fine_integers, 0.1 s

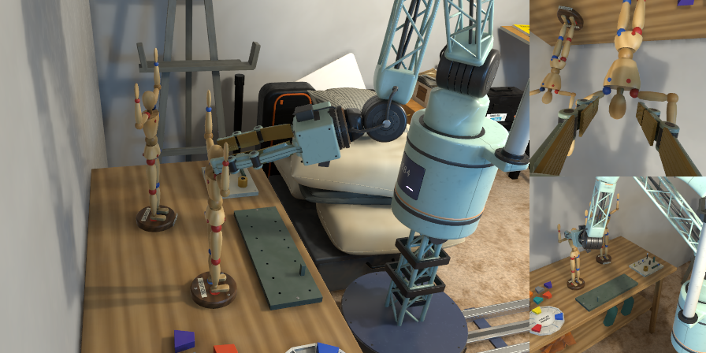R 796 237 406, 88 -32 -34, 34 94 -2, 80. Camera 1000 1130 889, -27 -82 -50, -96 28 7
79618,23703,40584,3130,19011,-2527,7967

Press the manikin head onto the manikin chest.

78944,23763,40733,3130,19012,-2530,7968
